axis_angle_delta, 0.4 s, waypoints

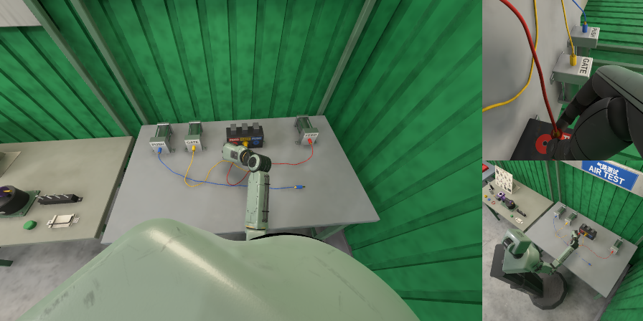R 478 465 86, 66 49 -57, -60 80 0, 6, tips 21 38 149, 21 71 150, 8 54 76, -14 52 67. Base. Head 43 54. Camera 83 50 790, 42 40 -81, 68 -73 0

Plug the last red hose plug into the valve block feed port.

position: 0.7 0.9 -2.3; rotation: -0.19 0.21 -0.96 2.0; gripper: 0.0; thumb: 0.0 0.6 -0.1; index: 0.1 -0.8 -0.3; middle: 0.0 0.0 0.0; ring: 0.0 0.0 0.0
base: 0.0 0.0 0.0
